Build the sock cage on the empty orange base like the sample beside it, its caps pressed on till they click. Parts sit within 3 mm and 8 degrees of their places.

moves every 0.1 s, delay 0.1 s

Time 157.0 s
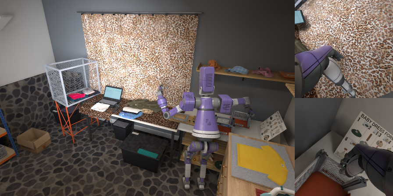C526 R843807745506600502591496458000t515539625i524554626m507553626r490543556e782725696 L563724798577502564564500423096t515512623i521394624m504394625r487393622e568776701

R500500500
hold
Rt501509497i499497499m499494497
Rt500503499i500499499m500498499
Rt500499500i500501500m500501500
Rt500499500m500501500
Rt500498500i500502500m500502500
Rt500498500i500503500m500502500
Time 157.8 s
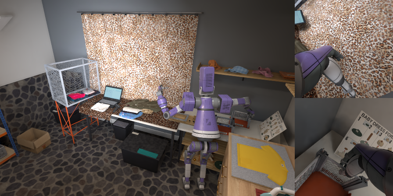C526 R843808745506600502591496458003t515537625i525555626m507554626r490543556e782725696 L563724798577502564564500423096t515512623i521394624m504394625r487393622e568776701

Rt500495500i500506500m500507500r500499502
Rt500490499i500510500m500511499r500499505
Rt500488499i499512500m499513499r500497506
Rr500498506
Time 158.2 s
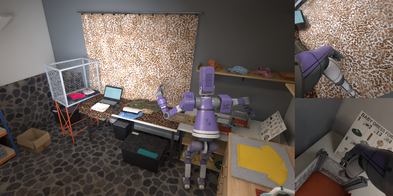C526 R843807745506600502591496458019t515530624i524564625m507564625r490542559e782725696 L563724798577502564564500423096t515512623i521394624m504394625r487393622e568776701

Rr500499505
hold
Rr500500502
hold
